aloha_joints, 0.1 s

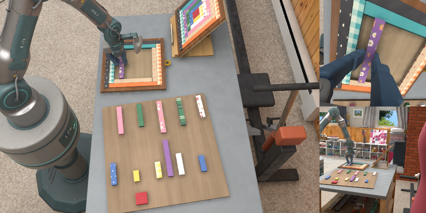R joints -51 33 123 -6 18 134, 333 358 33, 9 6 -99, 97 21 10, 20. Torso joints 220. Base. Camera 693 -458 1163, -12 47 -88, 98 18 -4
[-0.886, 0.569, 2.150, -0.099, 0.322, 2.337, 0.23, 0.220, 0.000, 0.000, 0.000]

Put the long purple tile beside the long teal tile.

[-0.898, 0.587, 2.136, -0.160, 0.340, 2.413, 0.14, 0.220, 0.000, 0.000, 0.000]
